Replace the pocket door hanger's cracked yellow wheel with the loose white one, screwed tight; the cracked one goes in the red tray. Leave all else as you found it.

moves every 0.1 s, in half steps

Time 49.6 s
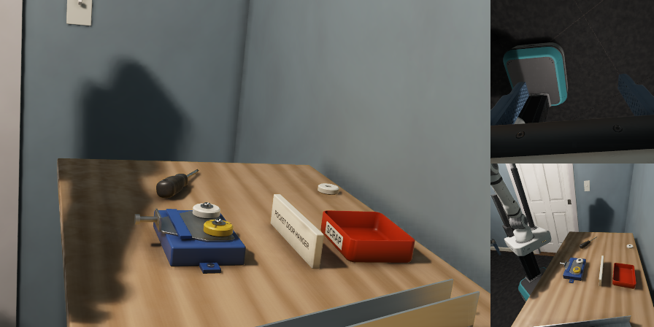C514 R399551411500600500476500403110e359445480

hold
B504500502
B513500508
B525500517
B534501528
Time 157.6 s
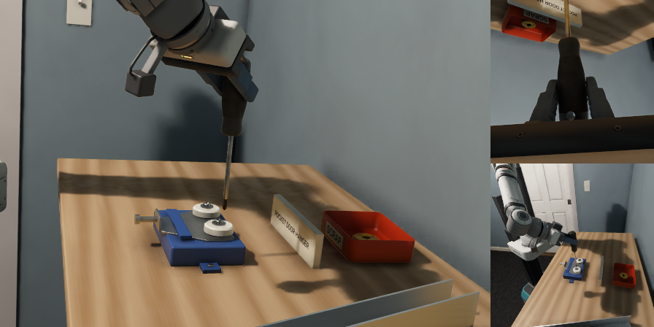C514 R501531466547558567418500558033e407452475

R489522511
R494518505
R500516500
R500514500
R500510500
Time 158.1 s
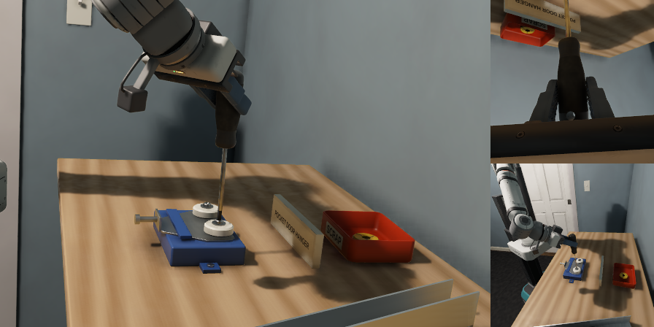C514 R500535468549557566419501559033e407452475

hold
hold
R502510500498508502500
R502510500498516502500
R502510500498522502500
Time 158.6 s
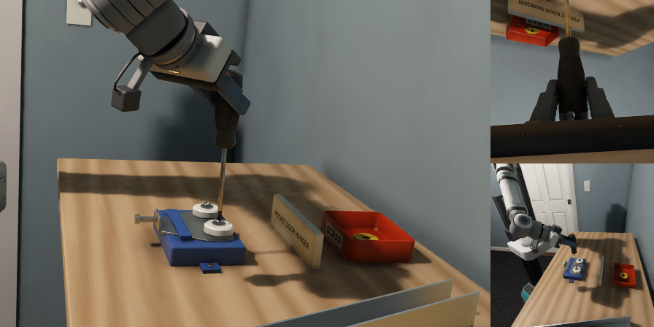C514 R500535468553557562424501565033e405451476

R504510500498524502500
R504508498498526502500
R502508498498526502500
R502508498498526502500
R502508498498524502500
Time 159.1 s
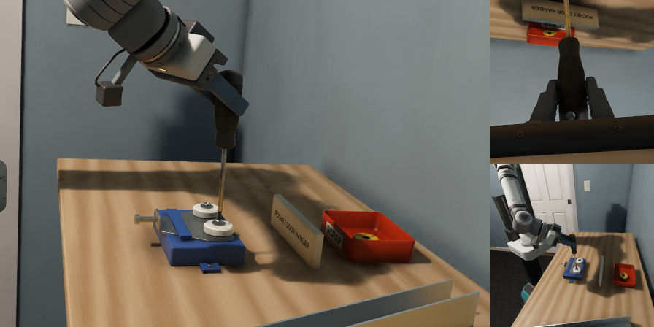C514 R500535468566557549439501579033e400448481

R504508498498522502500
R504508498498520502500
R504508498498518502500
R502506498498518502500
R502506498498520502500
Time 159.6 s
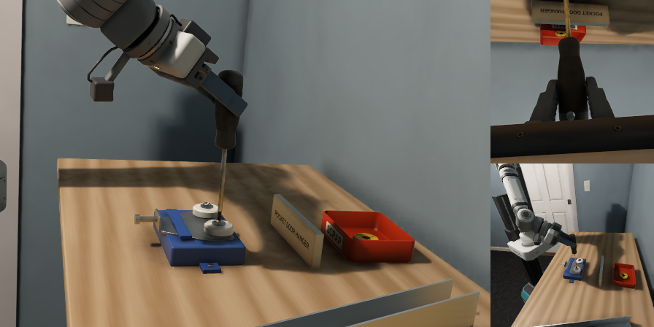C514 R500535467571557540451501587033e396446485

R502506498500520502500
R502506498500520502500
R502506498500520502500
R502506500498520502500
R502506498500520502500
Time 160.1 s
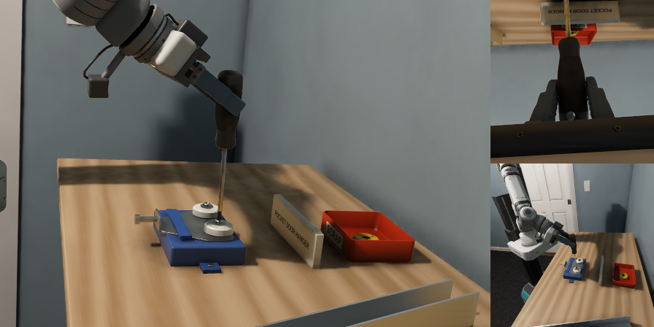C514 R500535467576558529464501593033e392444488

R502506496500522502500
R502506496502524502500
R502500500500496500500
hold
hold
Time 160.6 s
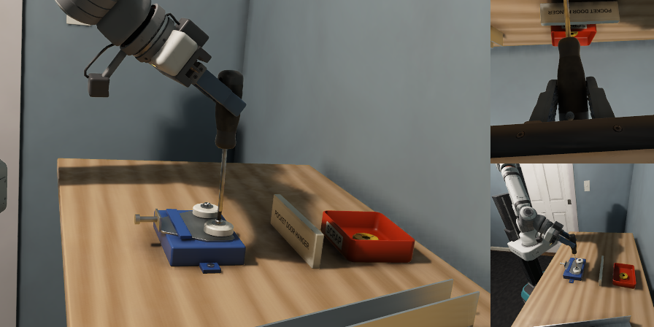C514 R500535467576558530463500593033e392444488

hold
hold
R504504498500508502500
R504506498500512500500
R504506498500518500500
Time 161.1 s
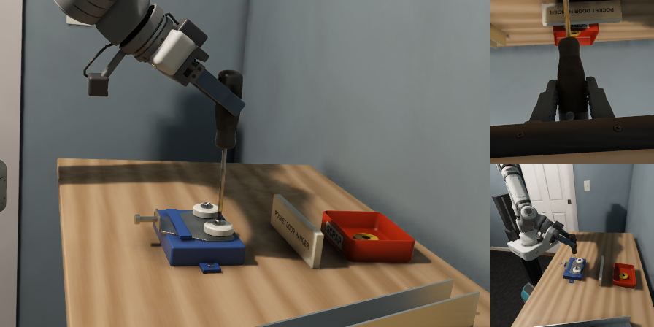C514 R500535467577558527466501594033e392444489

R504506498500520500500
R504506498500524500500
R504506496500524500500
R504506496502522502500
R502500500500496500500
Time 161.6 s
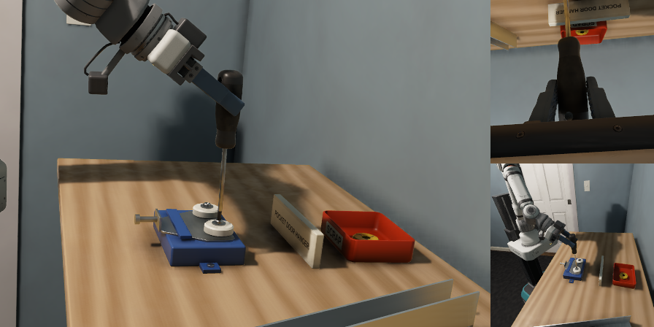C514 R501535467579558519476502597034e390443491

hold
hold
hold
hold
R500500500500492500500
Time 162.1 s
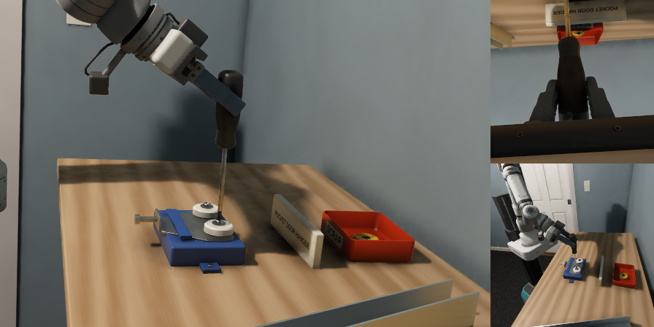C514 R501535468578558522471502596033e390444490

R498496500500484500500
R500482500500486500500
R498466502500490500500
R493460515498482502500
R489464527497468506500
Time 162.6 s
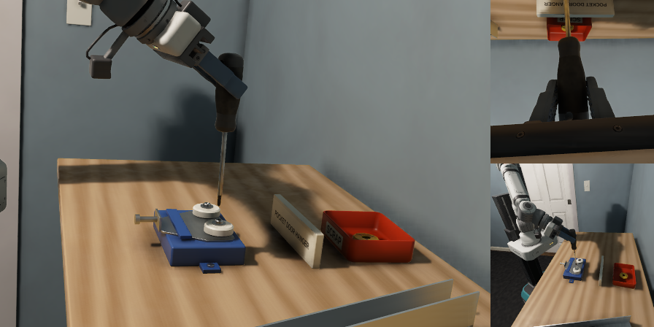C514 R500529469573559533457502590033e390444490

R486478538493450511500
R480488544491440511500
R476496546491436511500
R476496546489434511500
R478500544485434509500
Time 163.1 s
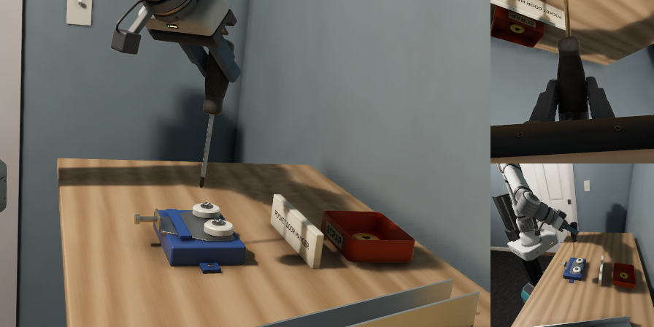C514 R495526481542569559417502556033e395445487

R480506540480436506500
R479512536478438500500
R479514532476438498500
R481514530476438496500
R483514530474440497500
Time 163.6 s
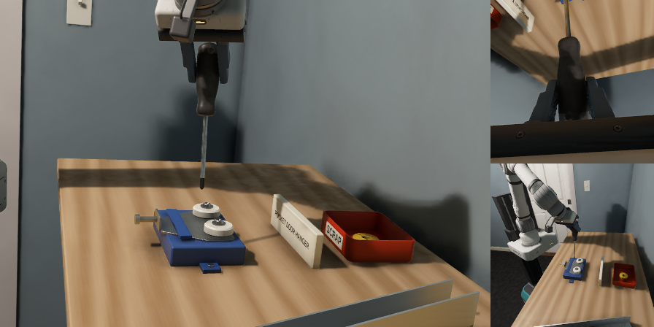C514 R490530489509582557400508503033e403448488

R483516530473440495500
R483514528474440497500
R482516526474438497500
R484514526474438497500
R484516526475440494500
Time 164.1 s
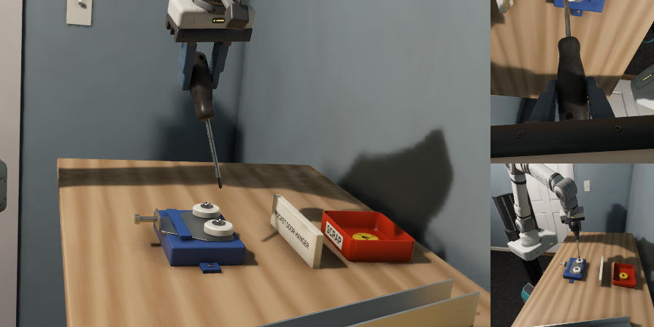C514 R486534496486593535414506450033e407449493

R486516525475440492500
R488518525479438488500
R491522527484438483500
R493528529490440479500
R495530529494440476500
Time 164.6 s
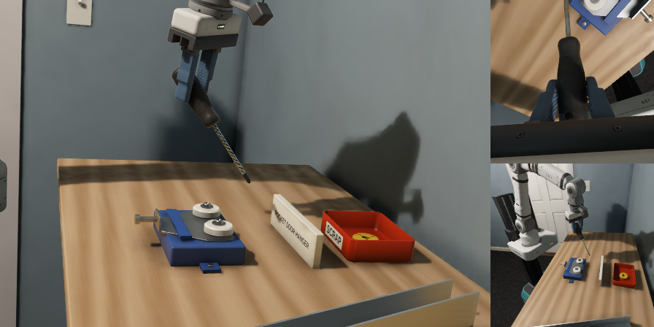C514 R484540503487598513453505412033e405447499

R495532531498440474500
R495532533498438474500
R495532531497438472500
R495530533497440472500
R495530533498440474500
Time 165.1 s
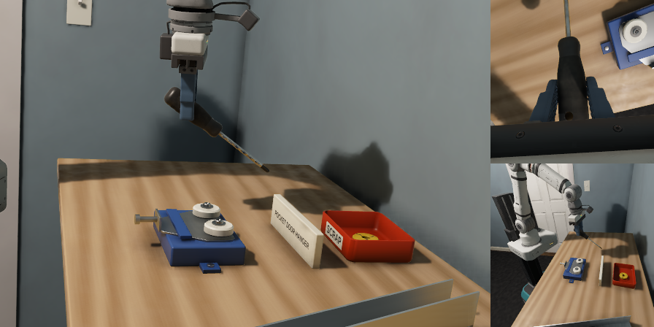C514 R482548511505600508506508401033e398445503

R495530535498440474500
R495532535500438474500
R493534535501438474500
R493538537508438477500
R494540541514438481500
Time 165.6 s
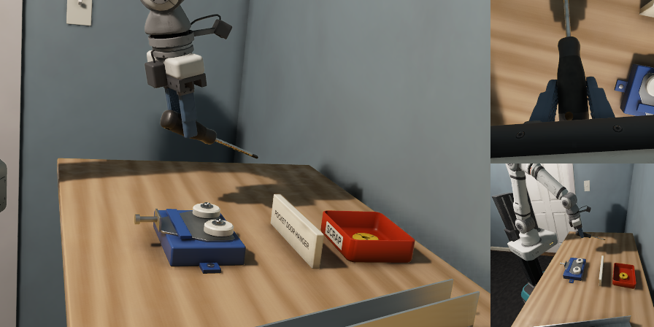C514 R481557520520596517558503419033e395444504

R492544541518438482500
R490544541521438484500
R490544541521438484500
R490546541521438484500
R488554537521442484500
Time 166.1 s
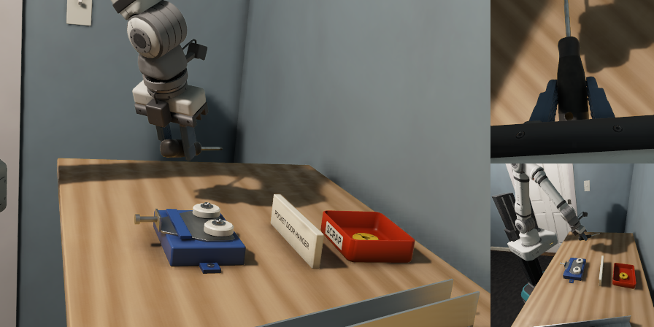C514 R479567530517590541589504455033e404447503

R489562531517450486500
R494566519511468491500
R499566510
R500550502502496498500
R500532500
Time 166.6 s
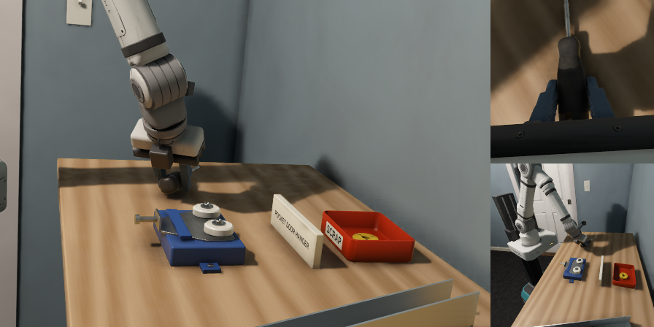C514 R477584534511585552598500479033e420455503

hold
R498504500
hold
hold
R498500500500500500521
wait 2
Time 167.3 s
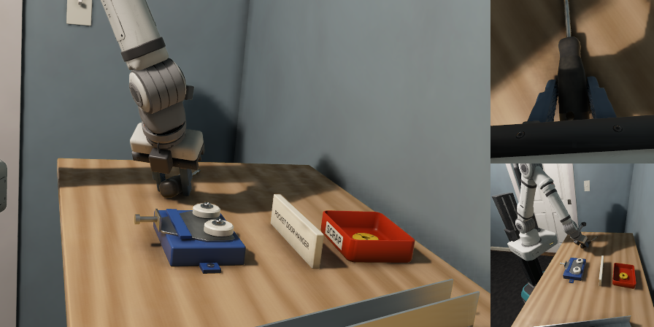C514 R477585534511585552598500479035e422456503

hold
hold
hold
R500496500
R497476492
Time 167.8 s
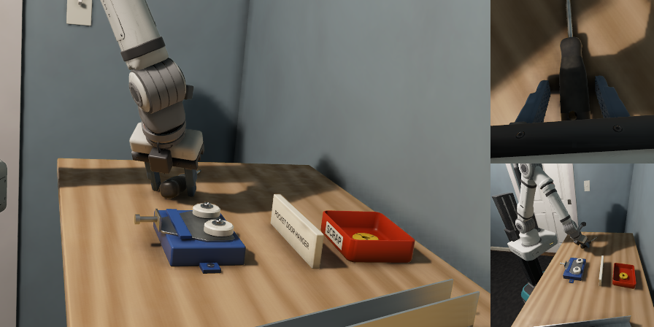C514 R477585534511585552598500479054e421455503

R496450482498500500500
R493420473492500501500
R493402467486500503500
R493396467478500506500
R493404467473500507500
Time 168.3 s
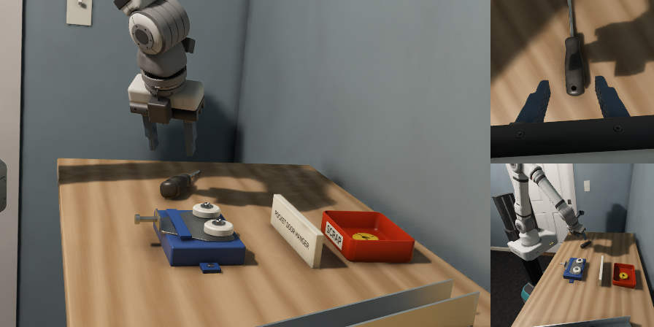C514 R476563527509590542598500479054e404447502

R494422475474500504500
R494444482482500504500
R497470490490500503500
hold
hold
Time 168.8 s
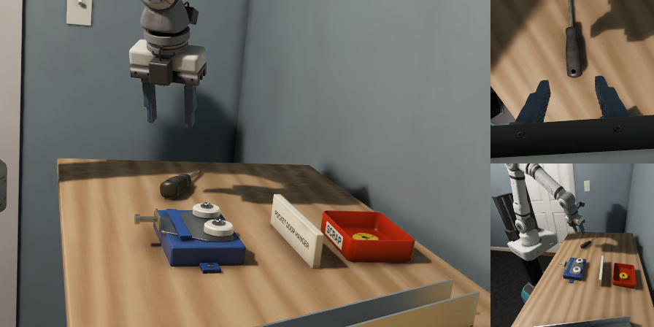C514 R475553523507595532598500479054e394444502

hold
hold
hold
hold
hold
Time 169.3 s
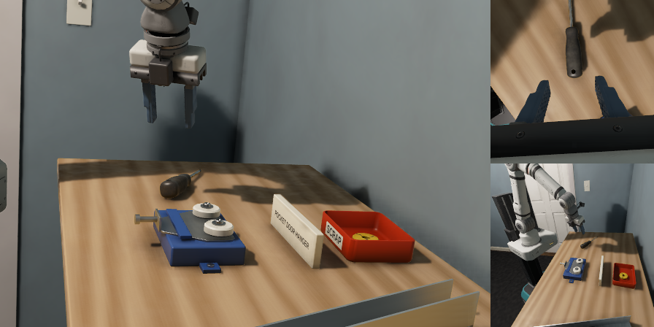C514 R475553523507594532598500479054e394444502

hold
hold
hold
hold
hold
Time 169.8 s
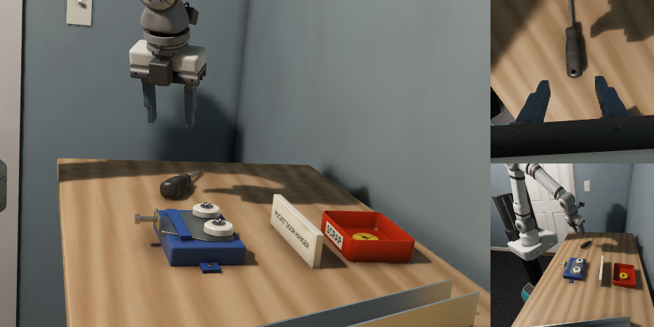C514 R475553523507594532598500479054e394444502

done
